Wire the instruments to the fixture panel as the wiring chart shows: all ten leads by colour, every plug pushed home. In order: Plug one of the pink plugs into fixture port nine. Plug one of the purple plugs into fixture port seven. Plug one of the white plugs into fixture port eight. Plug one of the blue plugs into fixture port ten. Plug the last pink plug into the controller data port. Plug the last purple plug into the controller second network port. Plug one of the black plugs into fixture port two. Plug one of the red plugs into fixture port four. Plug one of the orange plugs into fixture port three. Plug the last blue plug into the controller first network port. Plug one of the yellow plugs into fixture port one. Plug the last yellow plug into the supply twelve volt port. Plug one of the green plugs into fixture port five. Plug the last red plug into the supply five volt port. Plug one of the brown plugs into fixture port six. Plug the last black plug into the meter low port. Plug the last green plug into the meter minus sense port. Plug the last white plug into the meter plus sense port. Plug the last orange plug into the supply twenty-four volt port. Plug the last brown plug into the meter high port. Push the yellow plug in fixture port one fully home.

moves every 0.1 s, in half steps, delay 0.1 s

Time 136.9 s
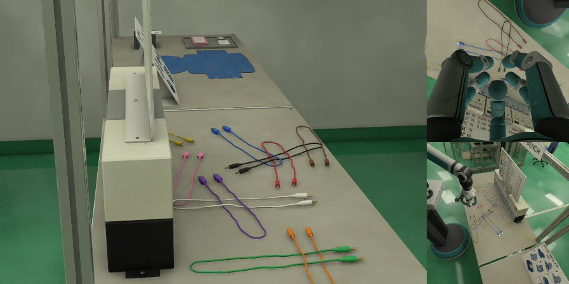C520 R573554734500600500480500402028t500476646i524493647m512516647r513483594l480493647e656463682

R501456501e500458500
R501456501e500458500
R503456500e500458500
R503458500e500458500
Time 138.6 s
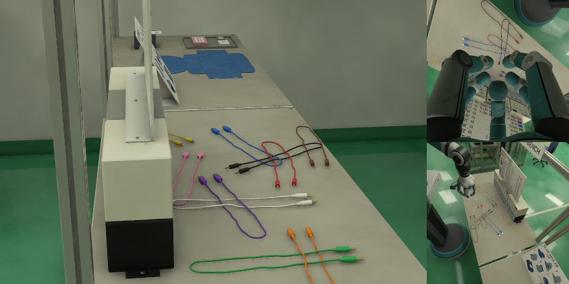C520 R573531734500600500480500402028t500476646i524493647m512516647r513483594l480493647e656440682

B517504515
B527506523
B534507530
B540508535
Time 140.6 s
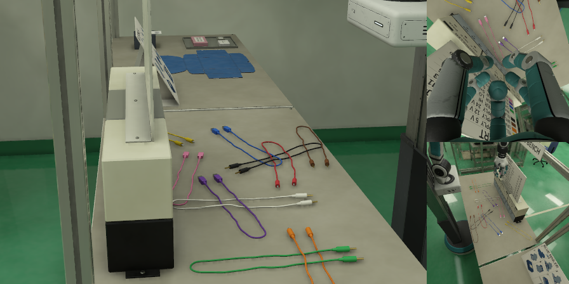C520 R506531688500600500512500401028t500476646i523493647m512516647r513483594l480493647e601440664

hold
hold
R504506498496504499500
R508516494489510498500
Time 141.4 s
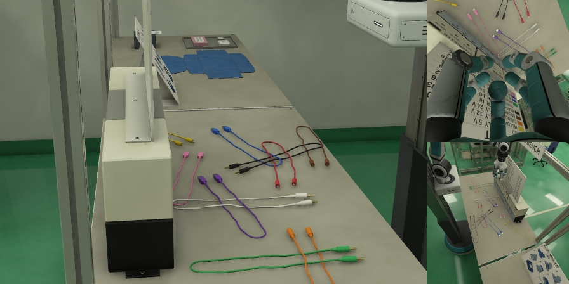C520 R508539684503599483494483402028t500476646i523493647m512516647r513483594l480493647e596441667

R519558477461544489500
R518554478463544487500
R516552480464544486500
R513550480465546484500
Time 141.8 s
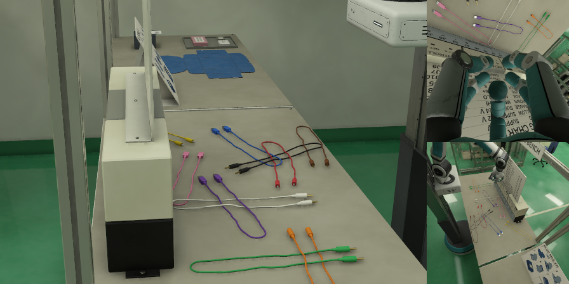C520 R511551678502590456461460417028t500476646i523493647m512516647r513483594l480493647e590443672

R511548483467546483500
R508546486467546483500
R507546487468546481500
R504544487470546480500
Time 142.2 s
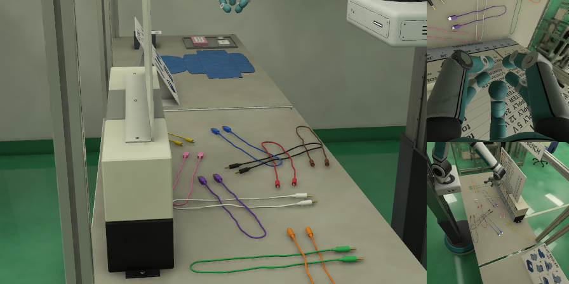C520 R513562674494576435431450448028t500476646i523492647m512516647r513483594l480493647e583447679

R501544490470546480500
R498544493471546478500
R497542497471546478500
R496542496471546478500
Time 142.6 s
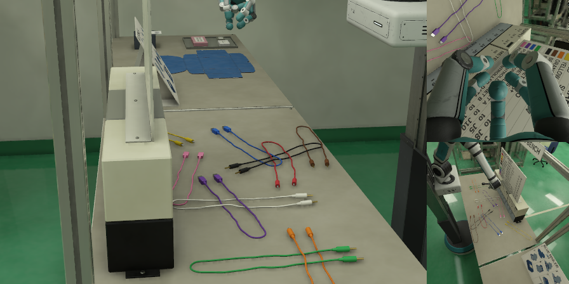C520 R512571671481562424411456487028t500476646i523492647m512516647r513483594l480493647e576453687

R494544497472546477500
R492544500474546476500
R490544505474546476500
R489546506474546476500
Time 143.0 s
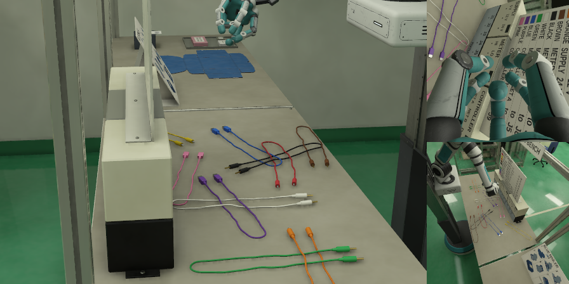C520 R510580671466552422407472522028t500476646i523492647m512516647r513483594l480493647e572458692

R489548506474546476500
R488548508475546477500
R488548510476546475500
R488550513475546474500
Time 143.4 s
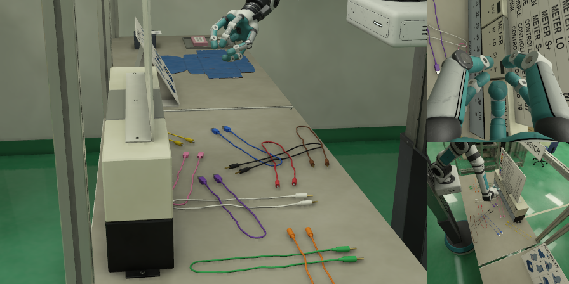C520 R505591673447544428420500560028t500476646i523492647m512516647r513483594l480493647e564468700

R488552513475548474500
R488552513476548475500
R489554515476548475500
R489554517478548474500
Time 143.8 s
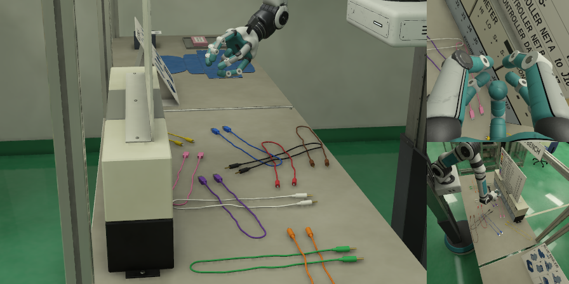C520 R502602676433544439444524579028t500476646i523492647m512516647r513483594l480493647e560474702

R491556519478548474500
R492556517479548475500
R495558517479548475500
R496558519479550475500
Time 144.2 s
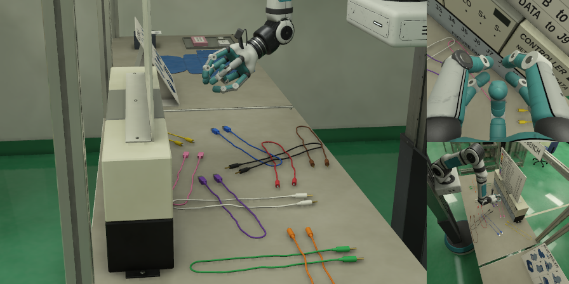C520 R499616681423550460486548586028t500476646i523492647m512516647r513483594l480493647e552484702

R499558518479550475500
R502556518482550475500
R503550517485544478500
R505544513487538482500
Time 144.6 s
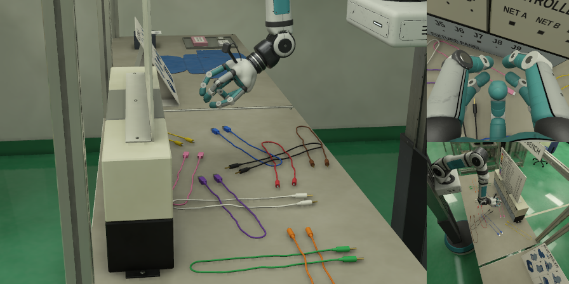C520 R498628685422559478523559577028t500476646i523492647m512516647r513483594l480493647e547489699

R505532510491528489500
R504520504497518492500
R503506503498510496500
hold
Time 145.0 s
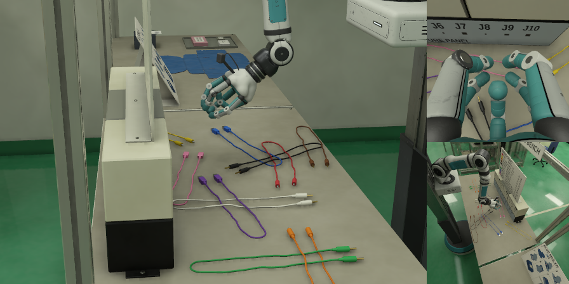C520 R499636688425566491545561565028t500476646i523492647m512516647r513483594l480493647e543493695

R501498501500500500500
hold
R501498501500498500500
R497500503501492499500
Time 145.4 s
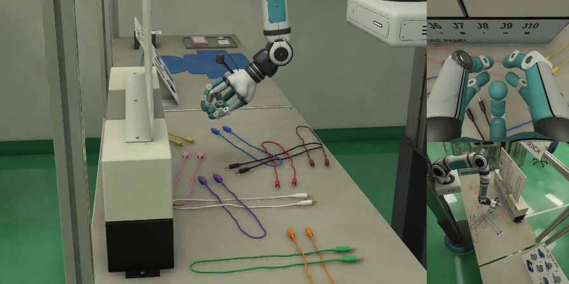C520 R499636688425566491546561565028t500476646i523492647m512516647r513483594l480493647e543493695

R493504507501486496500
R489508515501474493500
R485510522501462490500
R481512526502456489500
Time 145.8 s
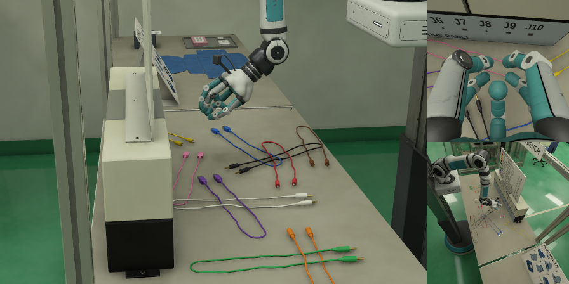C520 R497638690430569481538559572028t500476646i523492647m512516647r513483594l480493647e546493701

R480514528505454488500
R478516526508452488500
R478516526508452488500
R478514526508452488500
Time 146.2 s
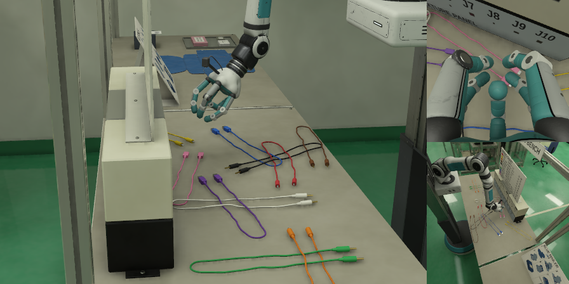C520 R493641694444574464518554582028t500476646i523492647m512516647r513483594l480493647e548495705

R478514523510450490500
R477516525511448491500
R477518525514444491500
R476520526514444491500
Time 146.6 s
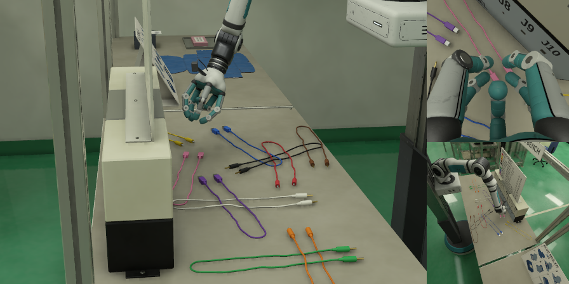C520 R488645700465581452490547588028t500476646i523492647m512516647r513483594l480493647e546502706

R478524523514448494500
R482532519513454495500
R488536513508466497500
R492538509507478498500
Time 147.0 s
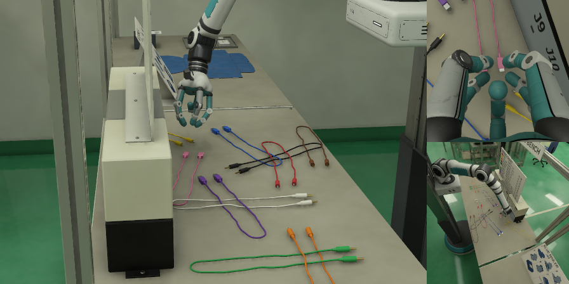C520 R483651705489587452459540582028t500476646i523492647m512516647r513483594l480493647e542514705

R497532506
R500524500503496500500
R501512499
hold
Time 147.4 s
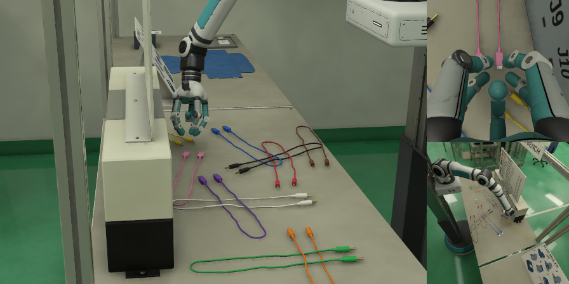C520 R482659707495588453450538578028t500476646i523492647m512516647r513483594l480493647e541524704

hold
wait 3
R503498497
hold
hold
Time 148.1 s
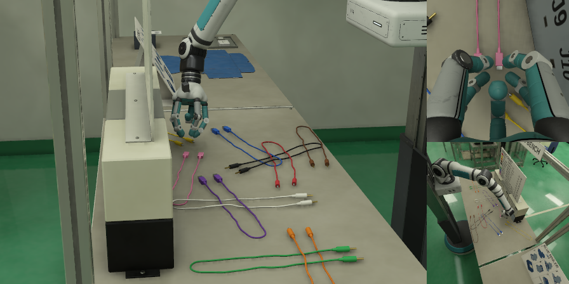C520 R482659707495588454450538578028t500476646i523492647m512516647r513483594l480493647e541524704

hold
R501504493
R498512487
R498524482
R498532479499498501500
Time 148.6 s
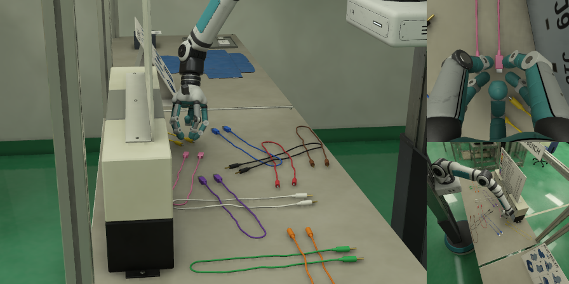C520 R481662704495588454450538578028t500476646i523492647m512516647r513483594l480493647e540527703

R499538477
R498538482
R500530489
R501522493
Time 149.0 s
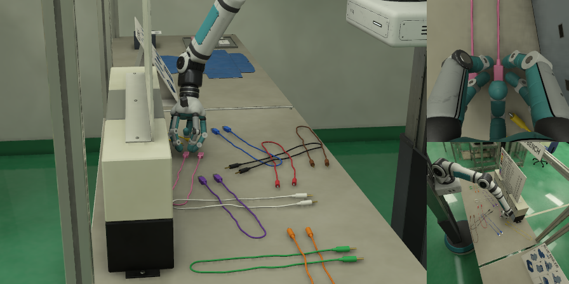C520 R480670701495588453450539577028t500476646i523492647m512516647r513483594l480493647e540535701

R501514499
R503508500
Rl500502500
R503504497m500504501l499504501
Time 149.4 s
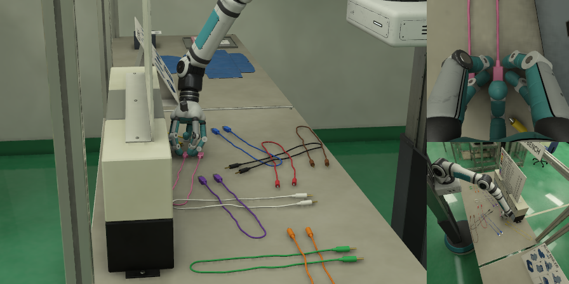C520 R480672701495588453450538577027t500476646i523492647m513514646r513483594l481492646e540537701

Rm499506502l498506502
Rm498508502l498507502
Rm492497500l505507500
Rm489489492l513507492
Rm490490492
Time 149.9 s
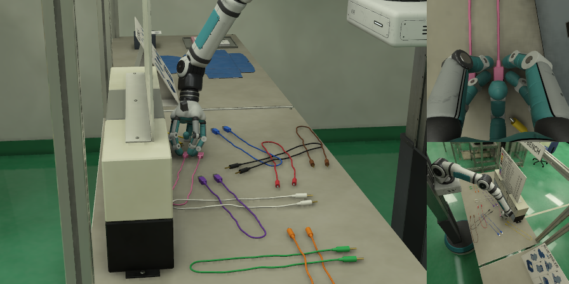C520 R480671701495588453450538577026t500476646i523492647m511514647r513483594l484494647e540536701

Rm494496495l506504495
Rm494498497l505506497
hold
Rl506506496
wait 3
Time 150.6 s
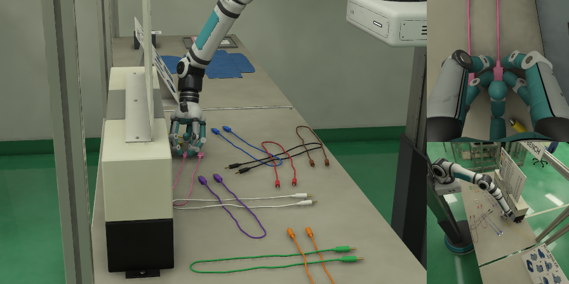C520 R480672700495588453450538577024t500476646i523492647m509512644r513483594l487496644e540537701

R503494500
R503486500
R501474499
R501466499
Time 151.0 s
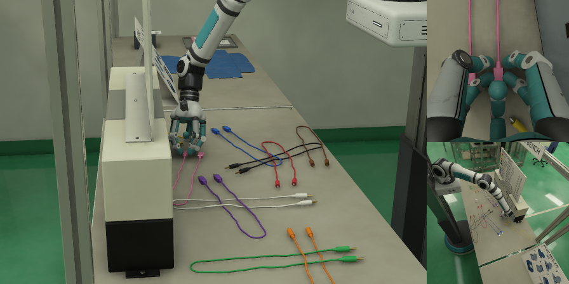C520 R480670700495588453450538577025t500476646i523492647m509513645r513483594l487497644e539534701

R501462499
R503460500
R503466500
R503478500
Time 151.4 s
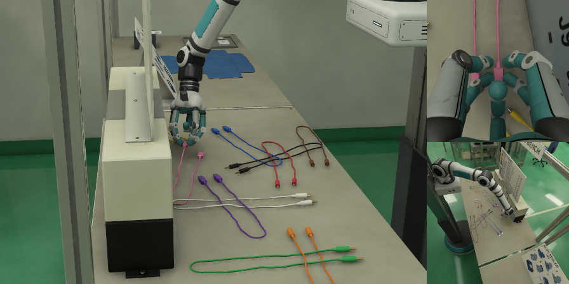C520 R480663700494588453450538578025t500476646i523492647m509513645r513483594l487497644e539528701

R501490499
hold
hold
hold
R510498504
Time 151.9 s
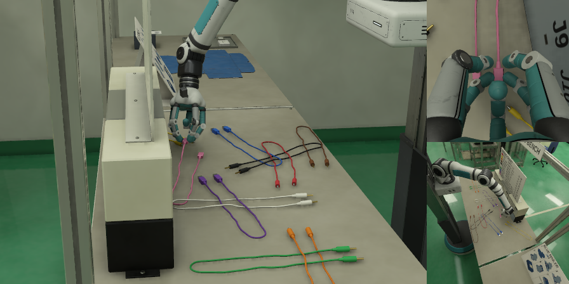C520 R480661700495588453450538577025t500476646i523492647m509513645r513483594l487497644e539525701

R517498511
R528498520500502500500
R538498527500504500500
R548500534500504500500
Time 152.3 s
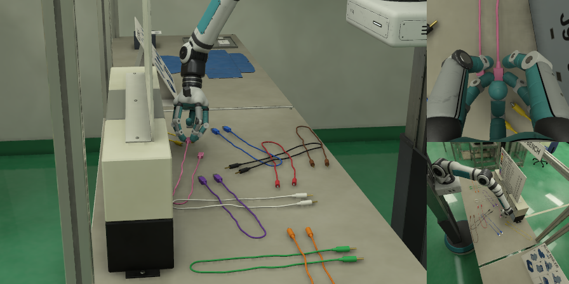C520 R484661704494588453450538578025t500476646i523492647m509513645r513483594l487497644e541523704

R554500539500504500500
R555500540501504499500
R552504538501504499500
R545514531500504500500
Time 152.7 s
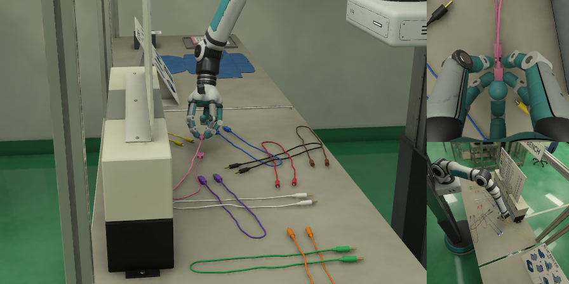C520 R495662712493588454453538580025t500476646i523492647m509513645r513483594l487497644e546520711

R535522524
R523528513
R512532505
R506528503
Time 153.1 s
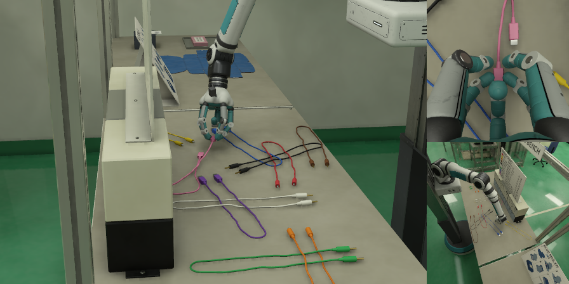C520 R501666717492588453454538580025t500476646i523492647m509513645r513483594l487497644e548523714

R503520500
R501512499501502501500
R501506499
hold
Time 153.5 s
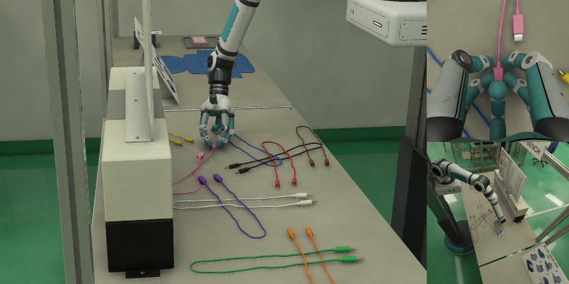C520 R502672717492588454455538581025t500476646i523492647m509513645r513483594l487497644e548528715

hold
hold
Rm504506500l493498500
hold
Rm504506500l493498500
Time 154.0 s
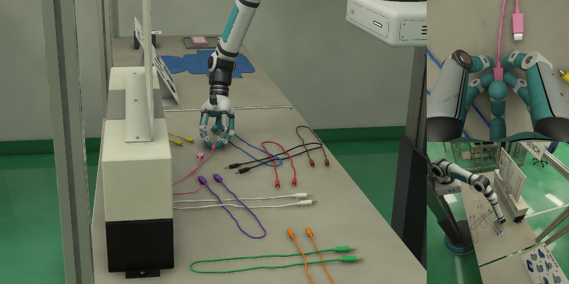C520 R502672717492588454455538581026t500476646i523492647m510515644r513483594l484496644e548528715

Rm503503500l494497500
Rm502501501l498499500
Rm501500501
Rm499499501l501500501
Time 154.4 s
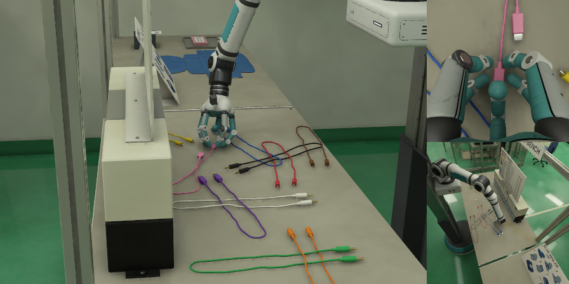C520 R502672717491588454455538581029t500476646i523492647m513518645r513483594l479494644e548528715

Rm498498501
Rm498497501
Rm497497500
hold
Rm498501499
Rm495495500l507502500
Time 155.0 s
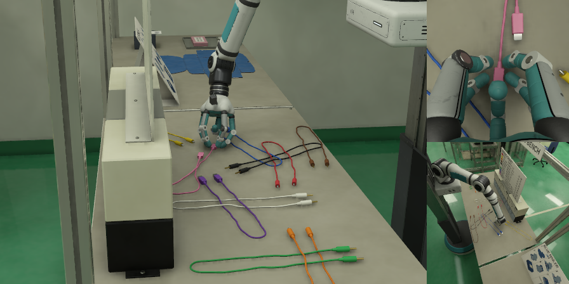C520 R502672717492588454455538581026t500476646i523492647m510515645r513483594l479494645e548528715

Rm493490494l501500502
Rm496492498l507502500
Rm496493499l507502500
Rm491489491l514504492
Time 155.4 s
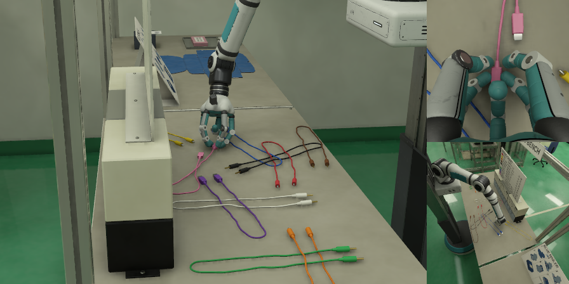C520 R502672717492588454455538581022t500476646i523492647m508509645r513483594l484494646e548528715

R503500497l513505491
Rl512506492
Rm490493492l511507493
hold
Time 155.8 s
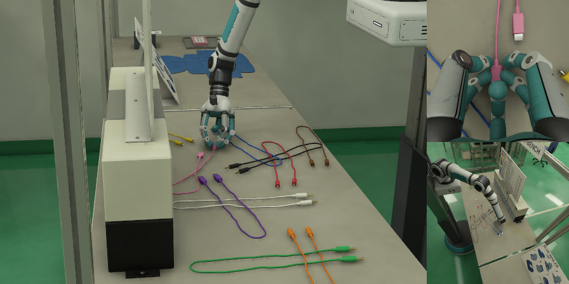C520 R502672717492588454455538581021t500476646i523492647m509506643r513483594l485493645e548528715

hold
R503492500
R503486500
R504480498
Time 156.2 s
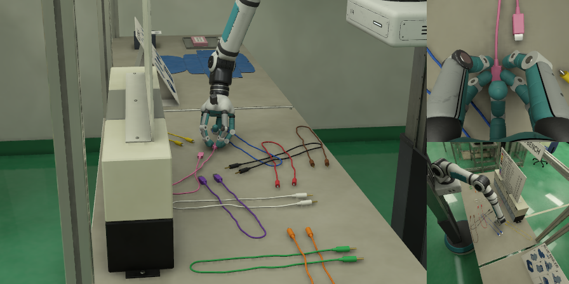C520 R502671717492588454455538581021t500476646i523492647m509506643r513483594l485493645e548527715

R507474498
R514474494
R518476492
R525486488
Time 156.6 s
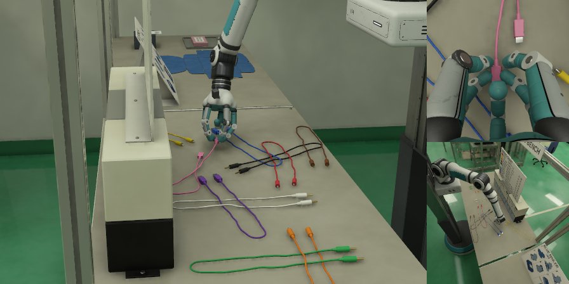C520 R504666716491588454455538581021t500476646i523492647m509506643r513483594l485493645e548521715

R528494485
R526502486
R519508491
R514516494
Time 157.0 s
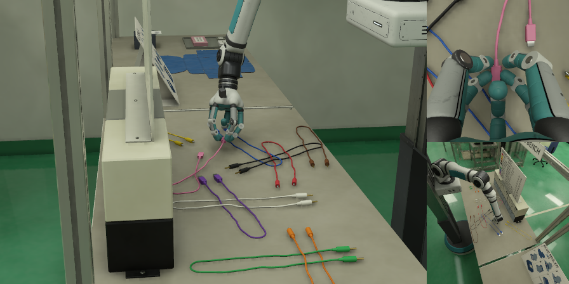C520 R509666714491588454455538581021t500476646i523492647m509506643r513483594l485493645e549519715

R510520495
R504518498
R503516500
R501512499
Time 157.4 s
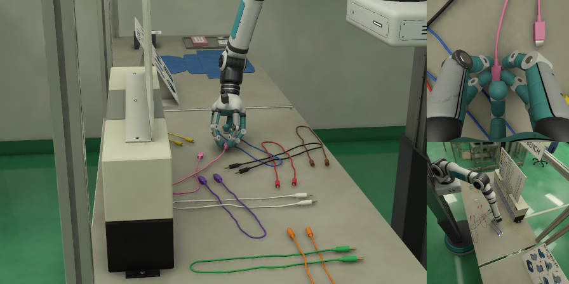C520 R510671714492588454455538581021t500476646i523492647m509506643r513483594l485493645e549523716

R503506497
hold
hold
hold
Rm504506500l493498500
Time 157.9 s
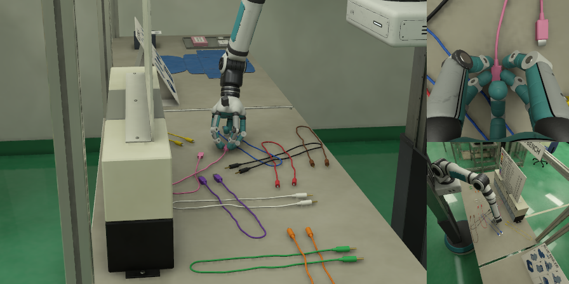C520 R510672714492588454455538581021t500476646i523492647m509506643r513483594l485493645e549524716

hold
Rm504506500
Rm504506499
Rm503506502l501501501
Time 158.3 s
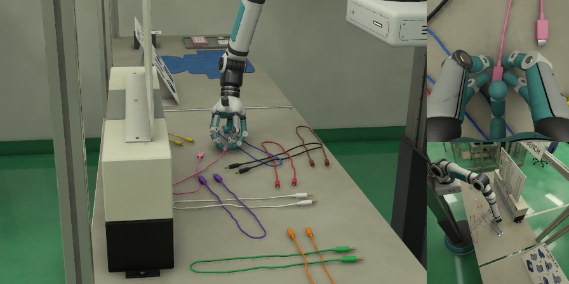C520 R510672714492588454455538581026t500476646i523492647m512512642r513483594l479492645e549524716

Rm500504503
Rm498501502l503502501
Rm499500502l504504501
R501500499l505505500
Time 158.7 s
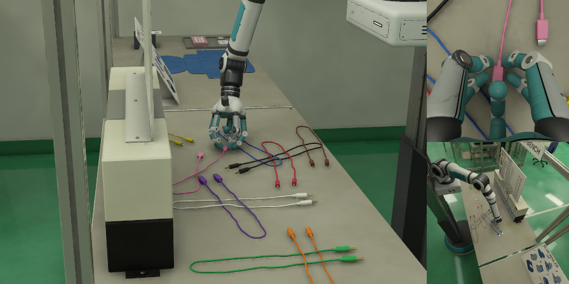C520 R510672714492588454455538581028t500476646i523492647m513517645r513483594l480492646e549524716

Rm500500501l504505500
Rl501505499
Rl497504499
Rl494503499
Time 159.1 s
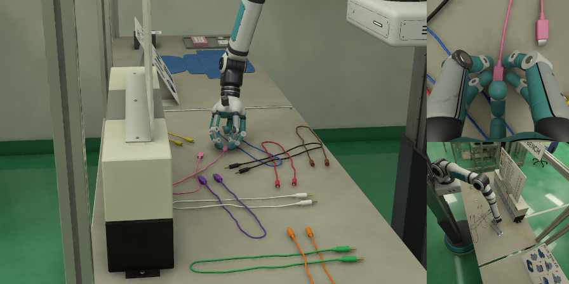C520 R510672714492588454455538581028t500476646i523492647m513516646r513483594l485495646e549524716

R503494503m499500500l492501500
R503488508l491498501
R506478520l494495502
R510468528500498500500l501497501
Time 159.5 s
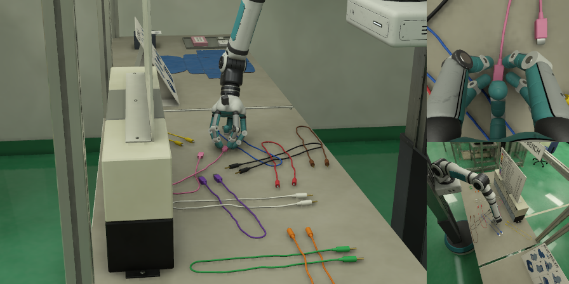C520 R510670715492588454455538581028t500476646i523492647m512516646r513483594l477496646e550522717

R512460531500492500500m500500501l504499501
R517456526501484499500l505500500
R519454512503470497500
R523456496504460498500
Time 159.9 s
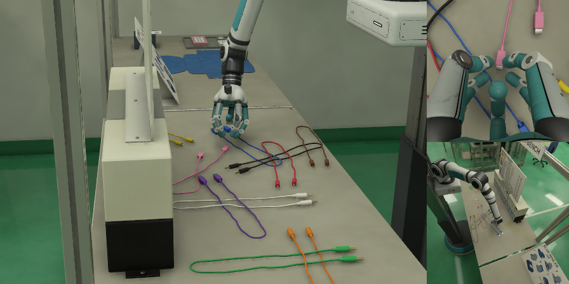C520 R513663721495588454450538578028t500476646i523492647m512517647r513483594l479493647e552517719

R523458481504450498500
R526458472503444497500
R524460468504440496500
R523462469504440496500
